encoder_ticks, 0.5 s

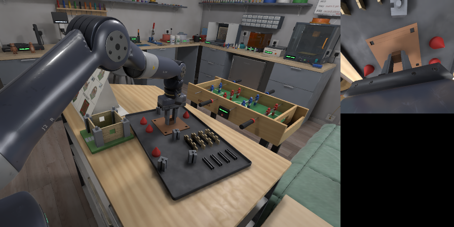R joints -20 67 39 0 74 -62, 660 221 23, -1 0 -100, -99 14 1, 23. Torso joints 444. Base. Camera 238 -267 429, 56 66 -50, 78 -62 6
1819,2813,2487,2050,2895,1342,23,444,0,0,2048

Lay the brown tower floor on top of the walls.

1817,2792,2489,2050,2914,1344,14,444,0,0,2048
